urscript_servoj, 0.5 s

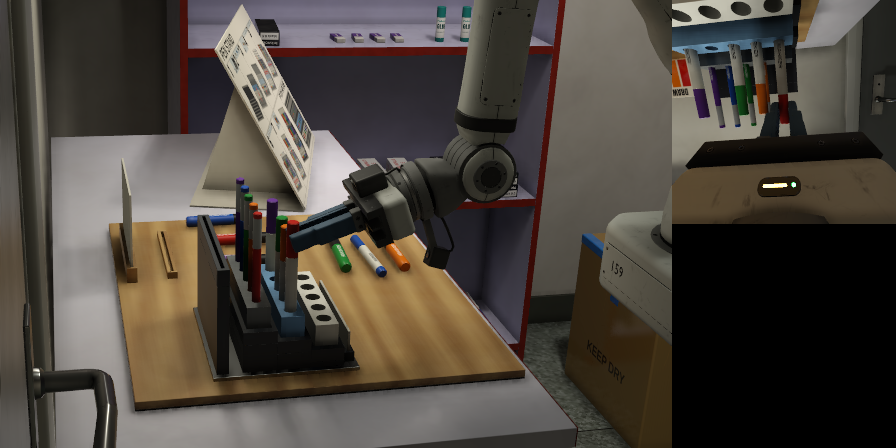R joints 6 34 142 -5 -66 0, 587 -35 171, 94 -2 -34, 2 100 0, 13. Torso joints 554. Base. Camera 865 1089 630, -26 -90 -36, -97 26 4
servoj([0.0973, 0.5972, 2.4762, -0.0792, -1.1523, 0.0007])
rq_move(226)
set_torso([0.554])
set_base([0.000, 0.000, 0.0000])

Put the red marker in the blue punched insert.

servoj([0.0952, 0.6530, 2.4655, -0.0741, -1.2013, -0.0089])
rq_move(190)
